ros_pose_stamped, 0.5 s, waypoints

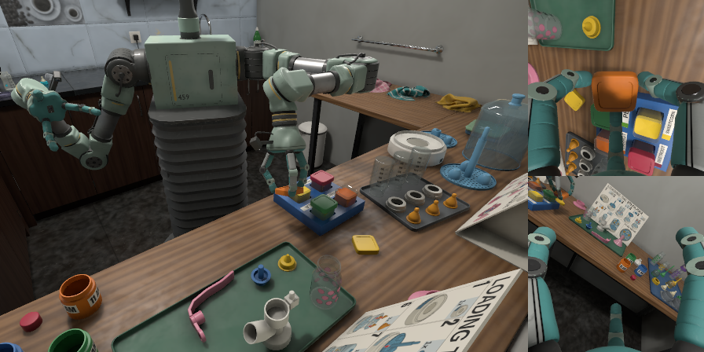R 261 -349 245, 80 60 -7, 60 -80 6, 142, tips 0 -82 147, 71 41 147, -71 41 147. L 527 189 122, 40 -3 -91, -53 -82 -21, 58, tips 0 37 146, 33 -20 146, -31 -18 146. Base. Camera 1102 -11 528, -83 20 -52, 23 97 1
right_pose: {position: {x: 0.2606, y: -0.3488, z: 0.2448}, orientation: {x: -0.687, y: -0.251, z: -0.654, w: 0.195}}
right_gripper: {position: 0.1421}
right_thumb: {thumb_x: 0.0000, thumb_y: -0.0818, thumb_z: 0.1467}
right_index: {index_x: 0.0707, index_y: 0.0408, index_z: 0.1467}
right_middle: {middle_x: -0.0707, middle_y: 0.0408, middle_z: 0.1467}
left_pose: {position: {x: 0.5274, y: 0.1890, z: 0.1223}, orientation: {x: -0.933, y: 0.295, z: -0.201, w: 0.050}}
left_gripper: {position: 0.0579}
left_thumb: {thumb_x: 0.0000, thumb_y: 0.0365, thumb_z: 0.1460}
left_index: {index_x: 0.0333, index_y: -0.0200, index_z: 0.1460}
left_middle: {middle_x: -0.0306, middle_y: -0.0179, middle_z: 0.1457}
base: {forward: 0.0000, left: 0.0000, turn_left: 0.000}

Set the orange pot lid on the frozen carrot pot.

right_pose: {position: {x: 0.2607, y: -0.3486, z: 0.2449}, orientation: {x: -0.687, y: -0.251, z: -0.654, w: 0.194}}
left_pose: {position: {x: 0.5035, y: 0.3325, z: 0.1145}, orientation: {x: -0.948, y: 0.302, z: -0.089, w: 0.052}}
left_gripper: {position: 0.0433}
left_thumb: {thumb_x: 0.0000, thumb_y: 0.0196, thumb_z: 0.1406}
left_index: {index_x: 0.0133, index_y: -0.0030, index_z: 0.1381}
left_middle: {middle_x: -0.0129, middle_y: -0.0085, middle_z: 0.1397}
base: {forward: 0.0002, left: 0.0001, turn_left: 0.000}
